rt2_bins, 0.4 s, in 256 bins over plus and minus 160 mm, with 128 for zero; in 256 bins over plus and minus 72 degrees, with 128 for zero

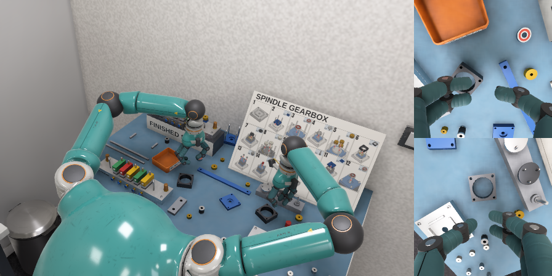R 477 -277 115, 0 0 -100, 90 -43 0, 16, tips 0 -17 146, 12 16 147, -12 17 147. L 509 91 81, 0 0 -100, 87 -50 0, 28, tips 0 23 129, 12 -22 130, -12 -22 130. Base. Camera -378 -455 1014, 69 38 -62, 53 -85 7

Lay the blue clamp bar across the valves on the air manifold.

0 128 128 128 128 128 128 223 128 128 128 128 128 128 128 128 128 142 95 124 128 128 149 197 128 128 128 128 128 128 128 128 128 128 128 128
